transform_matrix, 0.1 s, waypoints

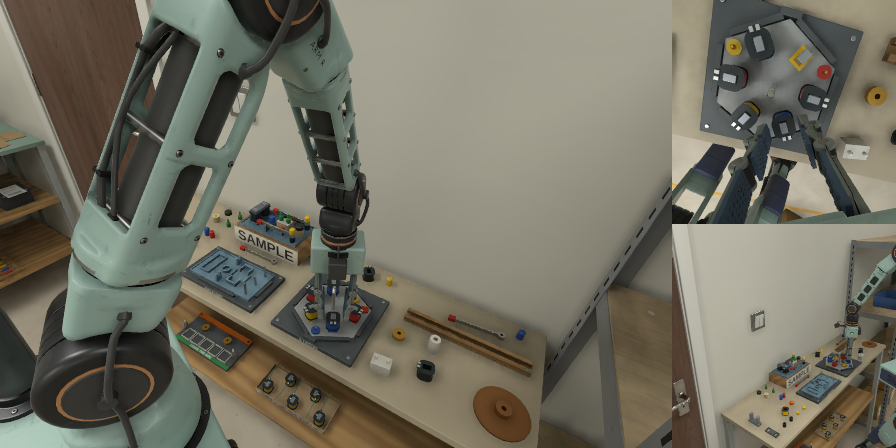R 388 77 915, 1 -1 -100, 78 -62 1, 38. Base. Camera 58 -297 1467, 54 63 -56, 78 -62 6
matrix: 0.622 0.783 0.009 0.388 0.783 -0.622 -0.007 0.077 0.000 0.011 -1.000 0.915; gripper: 0.038
base: 0.000 0.000 0.000

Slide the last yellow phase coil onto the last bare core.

matrix: 0.622 0.783 0.005 0.385 0.783 -0.622 -0.004 0.084 0.000 0.007 -1.000 0.937; gripper: 0.039
